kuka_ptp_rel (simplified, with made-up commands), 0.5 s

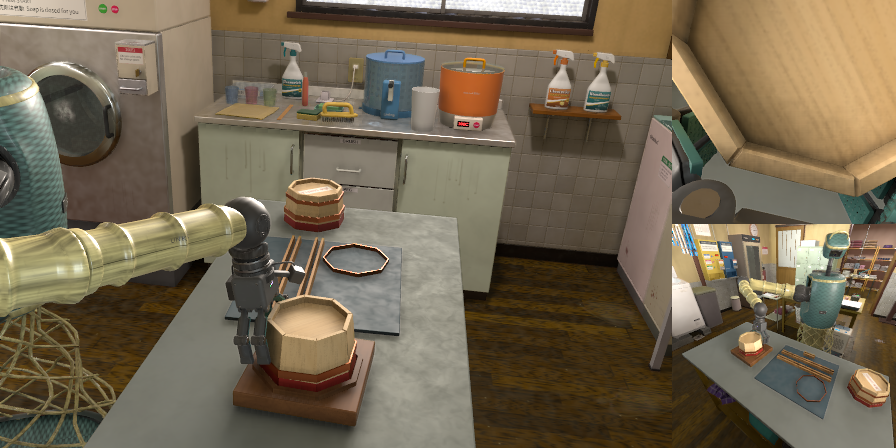R joints 148 79 28 126 -94 -77 69, 576 -460 66, 15 -8 -99, -44 -90 0, 112. Torso joints 539. Camera 429 -1408 724, 25 88 -40, 97 -25 4

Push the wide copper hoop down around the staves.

PTP_REL {A1 3.60, A2 0.00, A3 1.24, A4 -0.06, A5 3.19, A6 -3.65, A7 -0.86}
